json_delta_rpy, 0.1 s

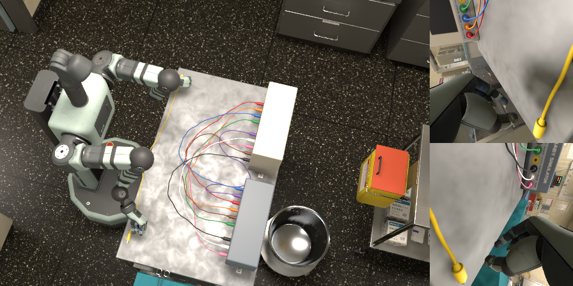R 373 -376 46, 0 -71 -71, 100 1 0, 8, tips 13 25 105, 13 54 106, 6 36 62, -8 34 55. L 366 396 46, -1 71 -71, -100 0 2, 9, tips 13 -24 105, 13 -54 105, 6 -36 62, -8 -33 55. Base. Camera 745 -692 2026, -7 37 -92, 97 25 2

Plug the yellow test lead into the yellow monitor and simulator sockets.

{"right": {"position": {"x": -2.7, "y": 0.2, "z": 0.7}, "rotation": {"roll": 0.0, "pitch": -0.2, "yaw": -0.1}, "grip": 0.09}, "left": {"position": {"x": -2.7, "y": -0.2, "z": 0.6}, "rotation": {"roll": 0.0, "pitch": -0.2, "yaw": 0.0}}, "base": {"forward": -7.7, "left": 0.0, "turn_left": 0.0}}
